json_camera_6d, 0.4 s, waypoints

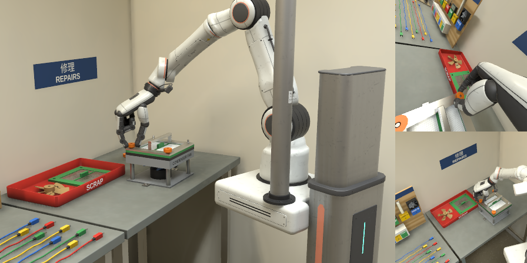R -237 39 1861, -1 98 22, -97 5 -26, 8, tips 22 47 176, 22 89 178, 9 64 89, -14 59 80, -31 59 73. Base. Camera 605, 0 -97 -23
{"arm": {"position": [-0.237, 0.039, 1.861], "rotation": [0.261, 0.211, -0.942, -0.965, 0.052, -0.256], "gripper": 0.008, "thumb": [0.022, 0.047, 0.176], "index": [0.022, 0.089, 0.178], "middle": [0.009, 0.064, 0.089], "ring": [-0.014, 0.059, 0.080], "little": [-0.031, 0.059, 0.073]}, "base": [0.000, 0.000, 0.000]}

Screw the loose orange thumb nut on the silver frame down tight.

{"arm": {"position": [-0.238, 0.039, 1.862], "rotation": [-0.155, 0.225, -0.962, -0.988, -0.039, 0.150], "gripper": 0.000, "thumb": [0.024, 0.080, 0.163], "index": [0.027, 0.056, 0.164], "middle": [0.009, 0.063, 0.090], "ring": [-0.015, 0.061, 0.079], "little": [-0.030, 0.059, 0.072]}, "base": [0.000, 0.000, 0.000]}
